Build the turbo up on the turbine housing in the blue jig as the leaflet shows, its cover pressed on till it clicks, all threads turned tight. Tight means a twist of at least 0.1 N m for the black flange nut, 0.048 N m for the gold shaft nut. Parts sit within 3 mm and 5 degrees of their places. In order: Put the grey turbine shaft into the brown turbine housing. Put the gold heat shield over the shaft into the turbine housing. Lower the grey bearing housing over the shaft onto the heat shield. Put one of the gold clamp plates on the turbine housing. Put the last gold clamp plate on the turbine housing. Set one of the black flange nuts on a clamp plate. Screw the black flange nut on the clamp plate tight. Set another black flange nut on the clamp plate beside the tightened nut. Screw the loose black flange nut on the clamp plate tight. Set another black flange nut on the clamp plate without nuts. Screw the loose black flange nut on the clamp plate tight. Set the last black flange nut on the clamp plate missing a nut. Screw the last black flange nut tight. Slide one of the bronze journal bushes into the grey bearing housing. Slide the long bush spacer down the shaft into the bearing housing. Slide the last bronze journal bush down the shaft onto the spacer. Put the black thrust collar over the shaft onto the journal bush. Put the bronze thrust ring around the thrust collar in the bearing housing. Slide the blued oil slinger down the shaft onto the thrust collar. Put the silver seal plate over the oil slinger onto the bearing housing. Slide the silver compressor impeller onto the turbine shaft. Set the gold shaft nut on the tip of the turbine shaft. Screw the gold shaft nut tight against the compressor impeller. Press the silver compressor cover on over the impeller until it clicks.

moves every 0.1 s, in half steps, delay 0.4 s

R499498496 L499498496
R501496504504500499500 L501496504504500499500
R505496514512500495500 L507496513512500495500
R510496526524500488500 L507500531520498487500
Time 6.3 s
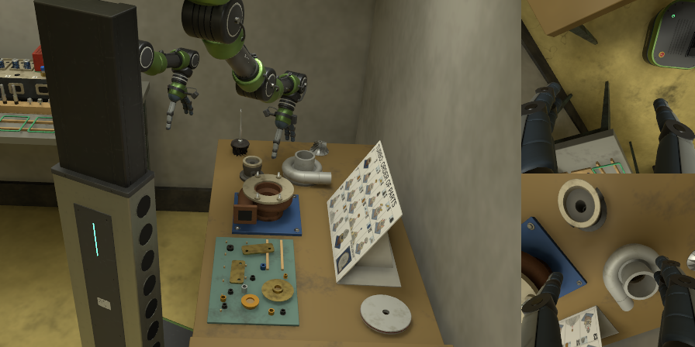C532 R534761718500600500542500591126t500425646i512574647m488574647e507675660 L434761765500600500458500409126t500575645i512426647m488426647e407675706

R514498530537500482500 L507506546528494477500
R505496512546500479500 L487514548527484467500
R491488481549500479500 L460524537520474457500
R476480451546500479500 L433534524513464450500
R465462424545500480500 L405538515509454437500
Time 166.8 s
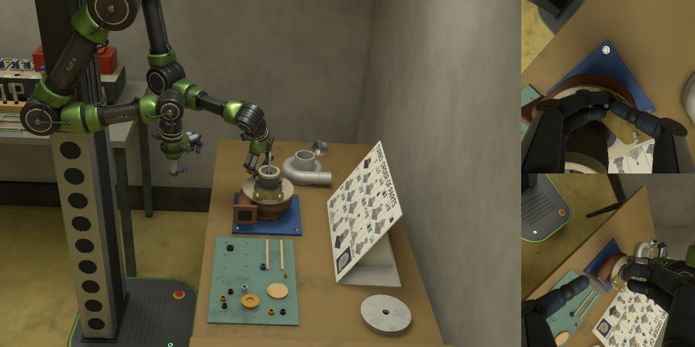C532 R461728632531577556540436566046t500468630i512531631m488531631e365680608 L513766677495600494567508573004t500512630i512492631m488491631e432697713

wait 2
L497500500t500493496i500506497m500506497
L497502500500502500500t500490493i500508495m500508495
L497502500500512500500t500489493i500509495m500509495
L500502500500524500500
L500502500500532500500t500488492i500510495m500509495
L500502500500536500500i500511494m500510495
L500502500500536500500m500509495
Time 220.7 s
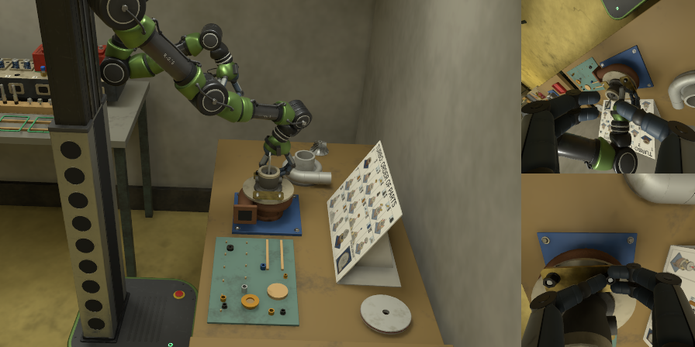C532 R530766677509600501599491511002t500490629i512508630m488510631e472677640 L487714702513580442560540569021t500519629i512482631m488481630e388693721

R499498499501532501500
R500498500501532501500
R500498500500534500500
R500498500500534500500
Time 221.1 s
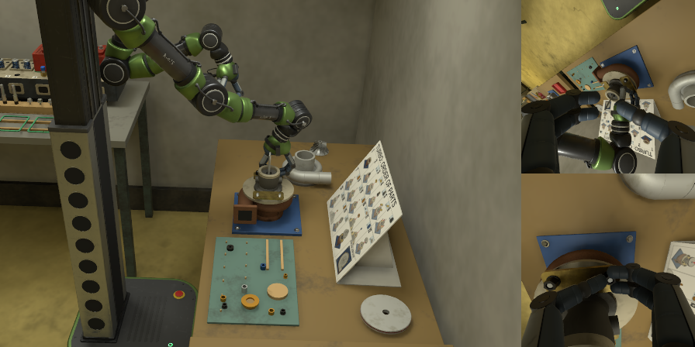C532 R530766677509600500600491503001t500490628i512508630m488509631e472677639 L487714702513580442560540569021t500519629i512482631m488481630e388693721

R499498499500534500500
R499498499500532500500
R500498500500532500500
R500498500501534501500
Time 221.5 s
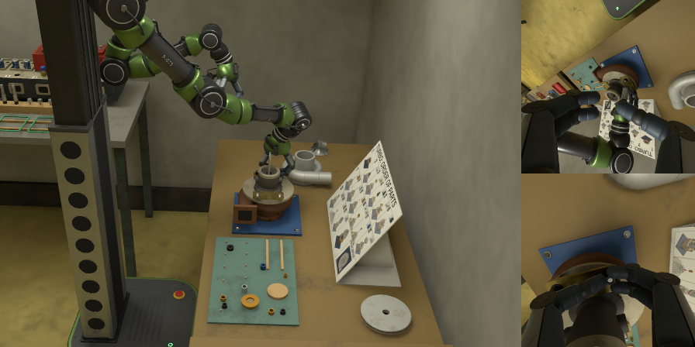C532 R530766677509600499598491484001t500490628i512507630m488509631e471678638 L487714702513580442560540569021t500519629i512482631m488481630e388693721

R499498499501534501500
R499498499501534501500
R499498499500532500500m500488493
R499498499500522500500
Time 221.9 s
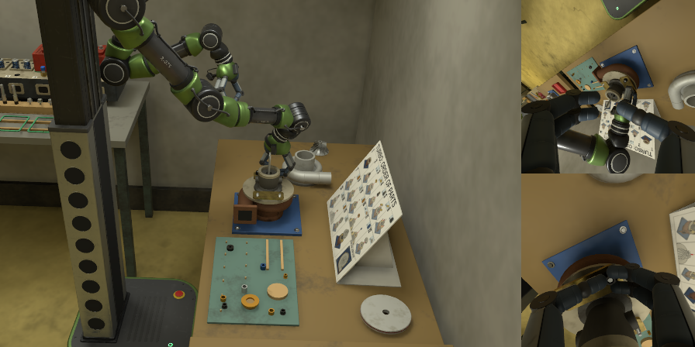C532 R530766677508600497593491465001t500490628i512507630m488510631e469680636 L487714702513580442560540569021t500519629i512482631m488481630e388693721

hold
hold
hold
Rt500509495i500494496m500490494
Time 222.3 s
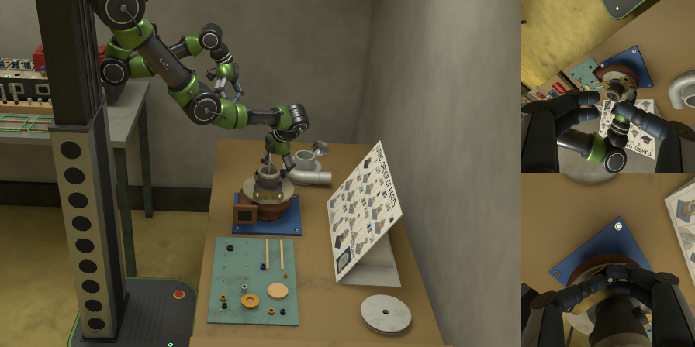C532 R530766677508600495585491448001t500490628i512507630m488510631e467681634 L487714702513580442560540569021t500519629i512482631m488481630e388693721

Rt500503498i500498499m500496498
Rt500499500i500501500m500501500
Rt500498500i500502500m500502500
Rt500497500i500504500m500504500
Rt500496500i500505500m500505500
Rt500492500i500511500m500507500
Rt500491500i500512500
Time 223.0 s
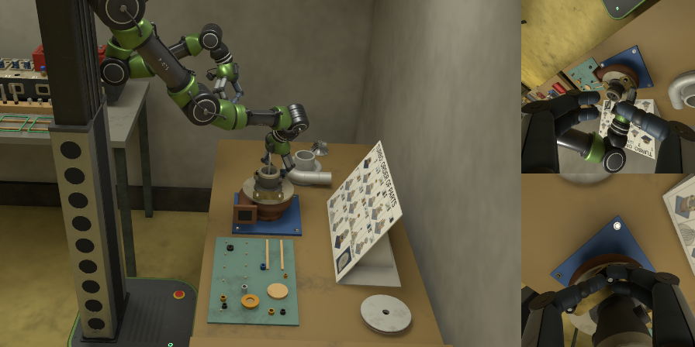C532 R530766677507600495583491445003t500489629i512507630m488510631e466682634 L487714702513580442560540569021t500519629i512482631m488481630e388693721

Rt500492500i500508500m500503499
Rt500494500i500502500
Rt500496501
hold
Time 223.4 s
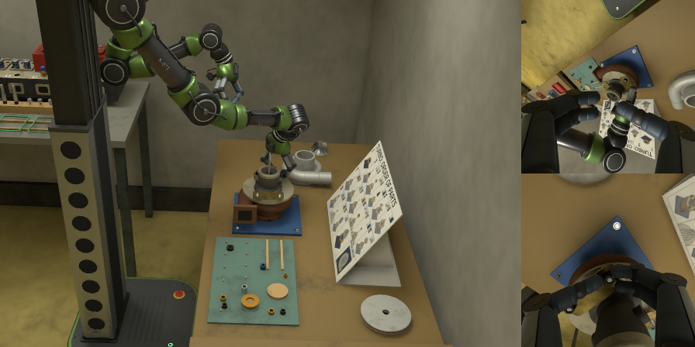C532 R530766677507600495583491445015t500483629i512514630m488516631e467682634 L487714702513580442560540569021t500519629i512482631m488481630e388693721

Rt500499501
R499496499t500500502
R499488499
R499470499500496500500t500501501
R503454494500494500500t500503500
R516444479
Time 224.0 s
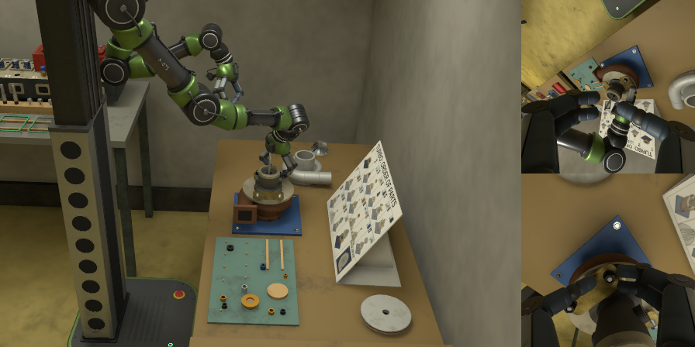C532 R530766677507600495583492445024t500477628i512519630m488518630e467682634 L487714702513580442560540569021t500519629i512482631m488481630e388693721

R533446459500500500500t500503499
R555454433500512500500
R573466411500526500500
R582474397500534500500
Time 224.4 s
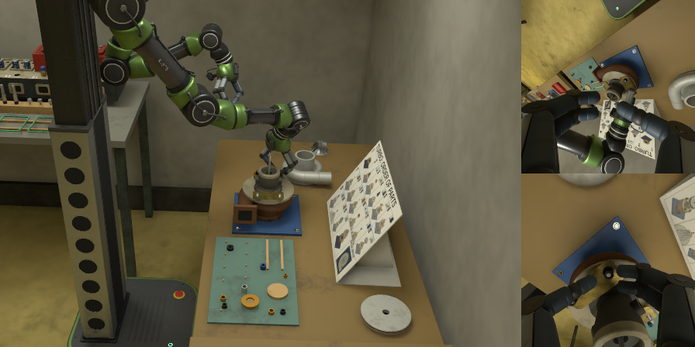C532 R530762677507600496584492447023t500478630i512519630m488518630e466683633 L487714702513580442560540569021t500519629i512482631m488481630e388693721

R576480388500538500500
R552484380500538500500
R524488374501540499500
R495492368500540500500
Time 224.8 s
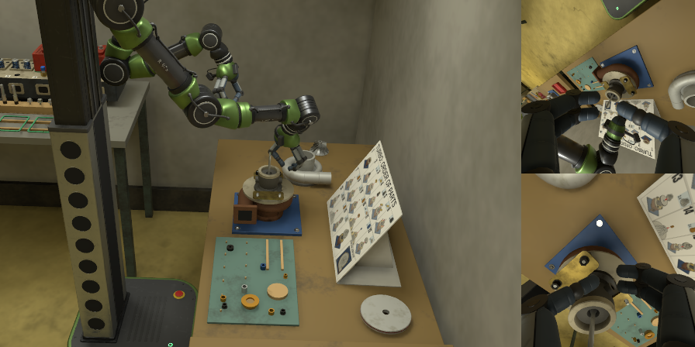C532 R538754667507600495581492442021t500481629i512519630m488518630e469681630 L487714702513580442560540569021t500519629i512482631m488481630e388693721

R475496365499540499500
R464498364499538499500
R460498363500538500500
R458498364500538500500
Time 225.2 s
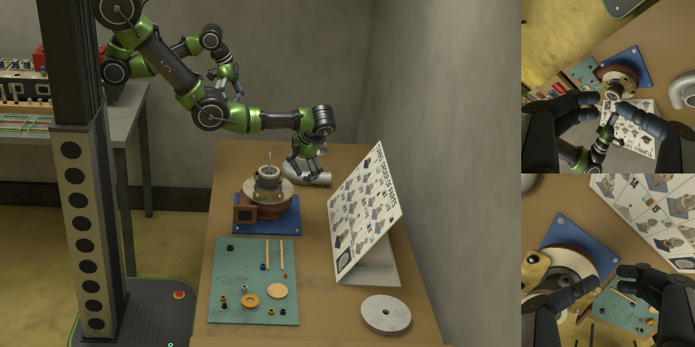C532 R549751647505600495566492425021t500481629i512519630m488518630e473680621 L487715701513580442560540569021t500519629i512482631m488481630e388693721

R460500363500538500500
R458500364500538500500
R458500364499538501500
R457500365499538501500
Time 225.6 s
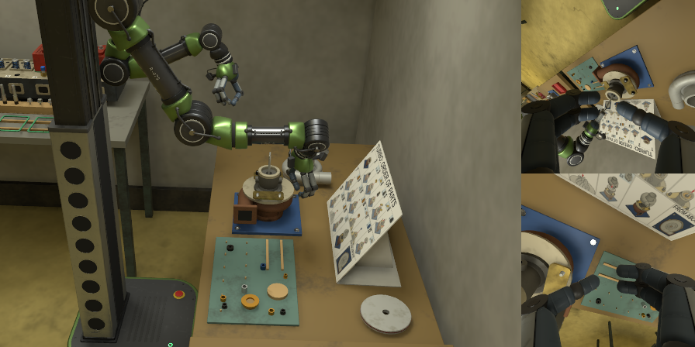C532 R544751623504600494547492412021t500481629i512519630m488518630e464687611 L487714701513580442560540569021t500519629i512482631m488481630e388693721

R455502367499538501500
R452508372499538499500
R443520381500538500500
R429540397500538500500
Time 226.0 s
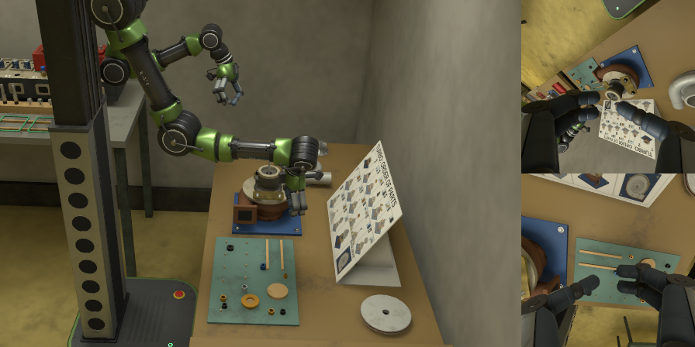C532 R537751599503600494525493403021t500481629i512519630m488518630e456690603 L487714701513580442560540569021t500519629i512482631m488481630e388693721

R418556412499540501500
R408570425499540501500
R406574432497538500500
R403578434499538499500
